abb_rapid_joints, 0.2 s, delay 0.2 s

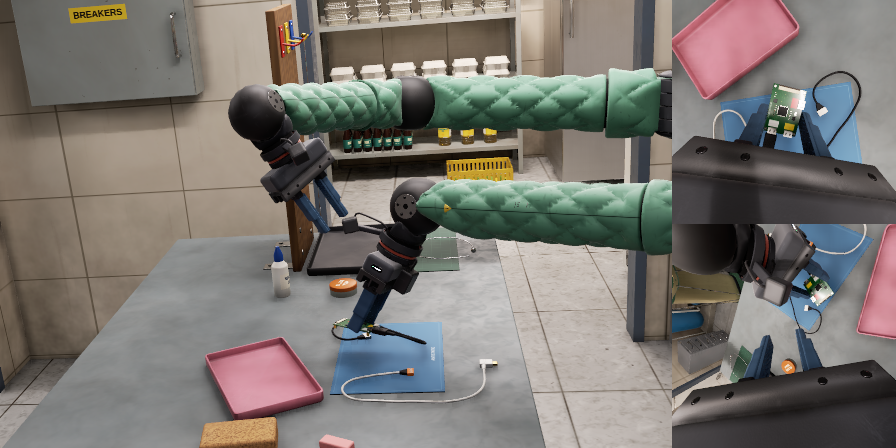R joints 96 61 -86 77 117 -112 -56, 785 -533 214, -36 33 -88, 91 -11 -41, 33. L joints 88 -11 -92 68 72 -63 9, 810 -454 62, 33 -35 -88, -92 -32 -22, 44. Torso joints 594. Camera 1669 407 618, -66 -69 -31, -70 71 -8
T_ROB_R: MoveAbsJ [96.1,61.0,-86.3,77.3,117.0,-112.4,-55.8], vmax, fine, tool0;
T_ROB_R: g_MoveTo 33.0;
T_ROB_L: MoveAbsJ [88.3,-10.7,-92.3,67.8,72.1,-63.4,9.4], vmax, fine, tool0;
T_ROB_L: g_MoveTo 43.8;
Set_torso [593.8];

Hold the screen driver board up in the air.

T_ROB_R: MoveAbsJ [95.7,59.6,-85.5,78.4,117.7,-111.7,-53.2], vmax, fine, tool0;
T_ROB_L: MoveAbsJ [92.1,-8.8,-96.7,77.2,60.0,-59.3,6.3], vmax, fine, tool0;
T_ROB_L: g_MoveTo 30.0;
